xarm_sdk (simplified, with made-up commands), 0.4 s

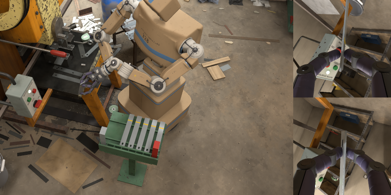R 593 -132 88, 93 -7 -35, -7 93 -36, 0, tips 0 -5 145, 0 8 146. L 602 -65 251, 76 -41 -50, 15 86 -48, 4, tips 0 11 145, 0 -10 146. Base. Camera 1111 885 1655, -42 -37 -83, -71 70 5
right.set_servo_cartesian([593.5, -131.9, 87.9, -134.1, 59.7, -134.1])
right.set_gripper_position(0)
right.move_thumb(0.0, -5.1, 144.7)
right.move_index(0.0, 7.6, 146.0)
left.set_servo_cartesian([601.9, -64.9, 251.1, -136.1, 45.7, -155.1])
left.set_gripper_position(27)
left.move_thumb(0.0, 10.7, 145.2)
left.move_index(0.0, -9.9, 146.1)
base.move(0.0, 0.0, 0.0)

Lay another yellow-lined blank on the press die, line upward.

right.set_servo_cartesian([589.1, -150.2, 69.5, -138.4, 64.0, -140.4])
right.set_gripper_position(2)
right.move_thumb(0.0, 20.6, 127.8)
right.move_index(0.0, -31.9, 116.6)
left.set_servo_cartesian([571.4, -55.2, 255.5, -142.0, 47.7, -166.5])
left.set_gripper_position(313)
left.move_thumb(0.0, 32.2, 145.5)
left.move_index(0.0, -30.7, 146.4)
